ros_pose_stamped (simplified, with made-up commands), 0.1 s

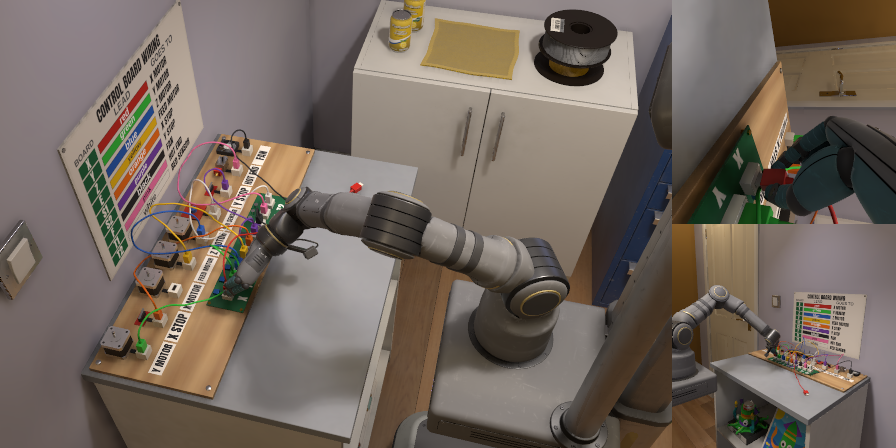R 589 10 909, 64 2 -77, 13 98 13, 3, tips 10 29 104, 15 52 106, 5 37 53. Base. Camera 193 734 1960, 17 -65 -74, -97 -25 0
pose: {position: {x: 0.5890, y: 0.0098, z: 0.9092}, orientation: {x: 0.082, y: 0.936, z: 0.042, w: 0.339}}
gripper: {position: 0.0033}
thumb: {thumb_x: 0.0095, thumb_y: 0.0288, thumb_z: 0.1039}
index: {index_x: 0.0149, index_y: 0.0521, index_z: 0.1065}
middle: {middle_x: 0.0054, middle_y: 0.0375, middle_z: 0.0529}
base: {forward: 0.0000, left: 0.0000, turn_left: 0.000}

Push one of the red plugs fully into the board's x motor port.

pose: {position: {x: 0.5904, y: 0.0066, z: 0.9041}, orientation: {x: 0.126, y: 0.933, z: 0.047, w: 0.334}}
gripper: {position: 0.0000}
thumb: {thumb_x: 0.0135, thumb_y: 0.0428, thumb_z: 0.0989}
index: {index_x: 0.0159, index_y: 0.0331, index_z: 0.0995}
middle: {middle_x: 0.0053, middle_y: 0.0375, middle_z: 0.0528}
base: {forward: 0.0000, left: 0.0001, turn_left: 0.000}
